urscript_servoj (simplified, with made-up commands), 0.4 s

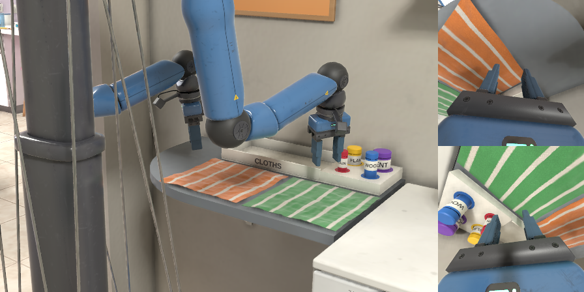R joints 24 4 106 9 -101 -71, 465 -349 85, 20 8 -98, -75 66 -10, 48. L joints -31 1 109 -1 -102 -22, 415 19 83, 13 -6 -99, 79 61 7, 48. Torso joints 775. Base. Camera -963 -854 569, 83 48 -29, 50 -86 1
right: servoj([0.4165, 0.0661, 1.8509, 0.1530, -1.7621, -1.2343])
right: rq_move(124)
left: servoj([-0.5428, 0.0252, 1.9012, -0.0215, -1.7834, -0.3764])
left: rq_move(124)
set_torso([0.775])
set_base([0.000, 0.000, 0.0000])

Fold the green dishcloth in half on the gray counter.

right: servoj([0.3904, 0.0711, 1.8139, 0.1039, -1.8100, -1.5100])
left: servoj([-0.6400, 0.1587, 1.7066, -0.0016, -1.7796, -0.5545])
